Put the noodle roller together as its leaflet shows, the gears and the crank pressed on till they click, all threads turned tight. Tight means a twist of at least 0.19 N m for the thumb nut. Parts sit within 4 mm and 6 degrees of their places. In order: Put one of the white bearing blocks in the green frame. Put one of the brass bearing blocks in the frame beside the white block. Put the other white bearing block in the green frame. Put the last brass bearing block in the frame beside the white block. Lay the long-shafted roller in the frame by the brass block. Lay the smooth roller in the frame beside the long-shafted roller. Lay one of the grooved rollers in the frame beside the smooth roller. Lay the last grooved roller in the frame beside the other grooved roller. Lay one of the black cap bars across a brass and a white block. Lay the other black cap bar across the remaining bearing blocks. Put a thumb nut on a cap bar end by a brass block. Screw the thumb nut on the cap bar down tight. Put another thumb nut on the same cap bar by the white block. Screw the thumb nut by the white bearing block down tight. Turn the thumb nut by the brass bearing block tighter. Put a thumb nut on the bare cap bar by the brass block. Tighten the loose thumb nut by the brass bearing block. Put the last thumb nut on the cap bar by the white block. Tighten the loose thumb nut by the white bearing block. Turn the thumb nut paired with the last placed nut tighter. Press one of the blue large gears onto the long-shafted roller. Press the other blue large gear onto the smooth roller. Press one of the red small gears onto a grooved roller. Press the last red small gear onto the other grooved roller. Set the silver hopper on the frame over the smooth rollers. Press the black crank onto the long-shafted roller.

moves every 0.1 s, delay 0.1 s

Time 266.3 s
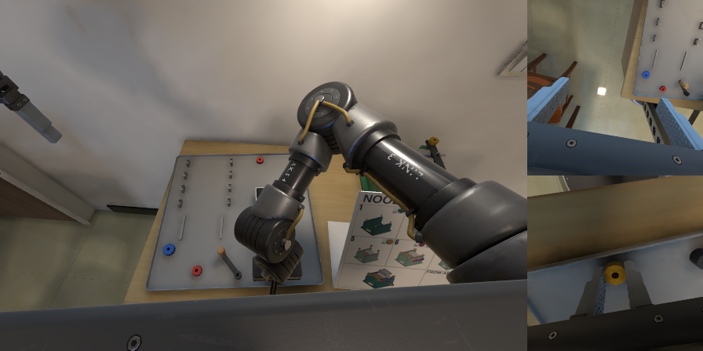C556 R506666278500600500400500497024e529571328 L393573319500600500599500489110e362497265 E497556

R501481502500499500500
R505474510500495500500
R510473521500489500500
R518476536499481500500
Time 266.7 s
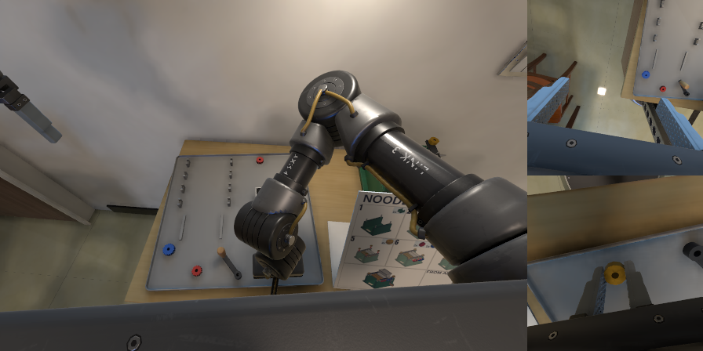C556 R507660280500600500400500494024e530565329 L393573319500600500599500489110e362497266 E497556

R524479549499475500500e562467518
R528481556500472500500e570468514 Le501501500
R529481558500470500500e568471507
R530480559500469500500e567472501
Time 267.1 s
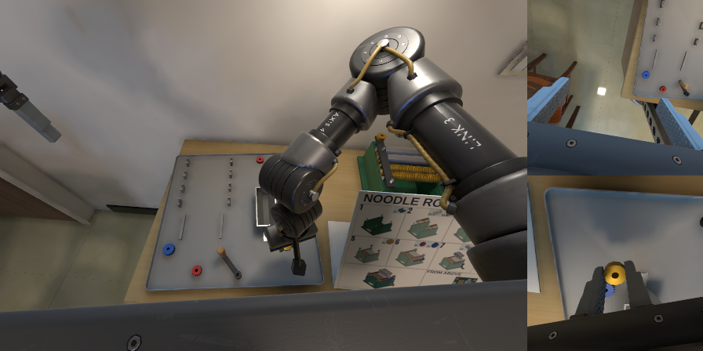C556 R515651297500600500407500464024e551551336 L393572319500600500599500489110e362497265 E497556

R531480556500469500500e560473496
R536479553500468500500e558473492
R542478549500466500500e556474488
R549478542500465500500e556477484
